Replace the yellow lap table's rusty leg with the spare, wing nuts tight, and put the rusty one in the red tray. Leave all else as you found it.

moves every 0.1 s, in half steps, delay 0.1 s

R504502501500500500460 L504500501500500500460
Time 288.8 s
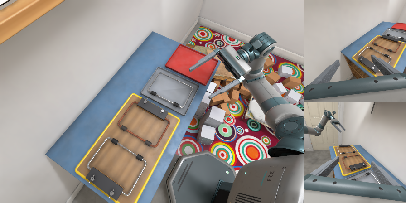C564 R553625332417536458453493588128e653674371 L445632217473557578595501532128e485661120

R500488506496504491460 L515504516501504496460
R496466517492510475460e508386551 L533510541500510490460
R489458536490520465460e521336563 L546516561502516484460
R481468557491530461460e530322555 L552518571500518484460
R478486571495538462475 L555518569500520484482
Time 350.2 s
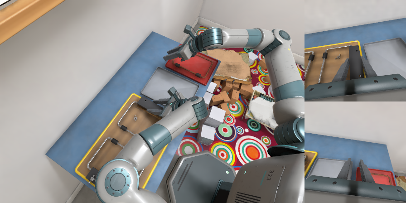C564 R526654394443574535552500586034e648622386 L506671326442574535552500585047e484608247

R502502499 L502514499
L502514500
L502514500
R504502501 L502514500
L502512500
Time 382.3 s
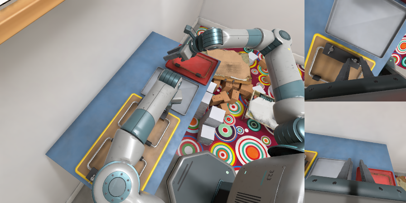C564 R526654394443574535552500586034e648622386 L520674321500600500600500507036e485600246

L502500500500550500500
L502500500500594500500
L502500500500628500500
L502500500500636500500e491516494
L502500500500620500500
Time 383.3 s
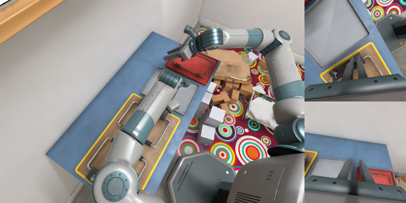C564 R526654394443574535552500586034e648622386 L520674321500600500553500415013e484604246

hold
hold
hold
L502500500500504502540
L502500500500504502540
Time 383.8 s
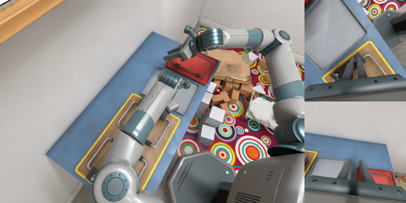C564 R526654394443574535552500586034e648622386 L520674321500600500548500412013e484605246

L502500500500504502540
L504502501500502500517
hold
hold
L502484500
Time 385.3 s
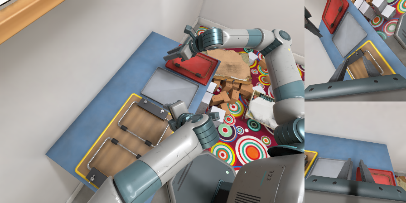C564 R526654394442574535552500586034e648622386 L524647308482582554541556428060e473588220

L510484486517500504500
hold
hold
hold
hold
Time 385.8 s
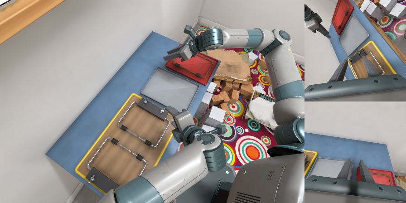C564 R526654394443574535552500586034e648622386 L525644305479575563539565435060e471588215

hold
hold
hold
hold
hold
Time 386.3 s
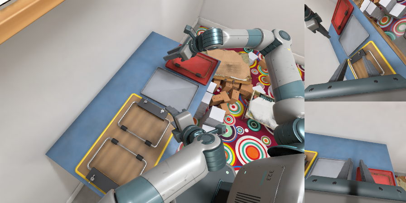C564 R526654394443574535552500586034e648622386 L525644305479575563539565435060e471588215

hold
hold
hold
hold
hold
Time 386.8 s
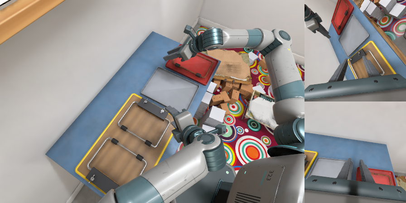C564 R526654394443574535552500586034e648622386 L525644305479575563539565435060e471588215

done
